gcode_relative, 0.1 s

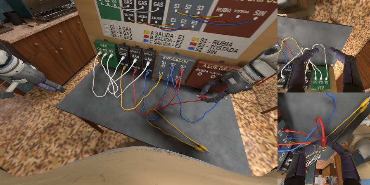R 332 -304 204, 6 41 -91, -99 17 1, 11, tips 0 -14 145, 0 13 146. L 340 362 241, 21 -4 -98, 17 99 0, 27, tips 0 22 146, 0 -22 146. Base. Head 0 54. Camera 92 0 566, 58 0 -81, 0 -100 0

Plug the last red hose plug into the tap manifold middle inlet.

T1 G91 G1 X7.2 Y-7.7 Z1.3 A0.1 B0.2 C-7.1 S0.0
T1 M100 (thumb) 0.0 2.9 -1.9
T1 M100 (index) 0.0 -4.0 -3.0
T2 G91 G1 X0.0 Y0.0 Z0.0 A0.0 B0.0 C0.0 S27.0
